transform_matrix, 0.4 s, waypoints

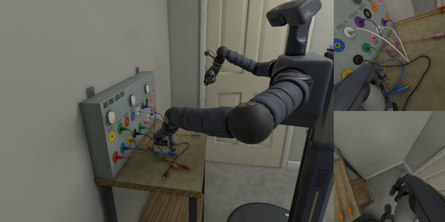R 467 -302 1050, -8 52 -85, 70 -58 -42, 11, tips 17 28 106, 17 66 108, 6 43 74, -10 40 66, -22 39 60. L 501 290 903, -4 -6 -100, -82 57 0, 11, tips 18 -28 106, 18 -65 108, 6 -43 74, -10 -40 66, -21 -39 60. Base. Camera 170 988 1369, 40 -85 -35, -91 -41 -5
right matrix: 0.711 0.699 -0.080 0.467 0.629 -0.581 0.516 -0.302 0.315 -0.417 -0.853 1.050; gripper: 0.011; thumb: 0.017 0.028 0.106; index: 0.017 0.066 0.108; middle: 0.006 0.043 0.074; ring: -0.010 0.040 0.066; little: -0.022 0.039 0.060
left matrix: -0.566 -0.823 -0.041 0.501 -0.821 0.568 -0.065 0.290 0.077 -0.003 -0.997 0.903; gripper: 0.011; thumb: 0.018 -0.028 0.106; index: 0.018 -0.065 0.108; middle: 0.006 -0.043 0.074; ring: -0.010 -0.040 0.066; little: -0.021 -0.039 0.060
base: 0.000 0.000 0.000

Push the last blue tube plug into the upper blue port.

right thumb: 0.017 0.029 0.107; index: 0.017 0.065 0.108; little: -0.021 0.039 0.060
left matrix: -0.565 -0.823 -0.051 0.491 -0.820 0.568 -0.076 0.279 0.092 -0.001 -0.996 0.876; index: 0.018 -0.066 0.108; ring: -0.010 -0.040 0.067
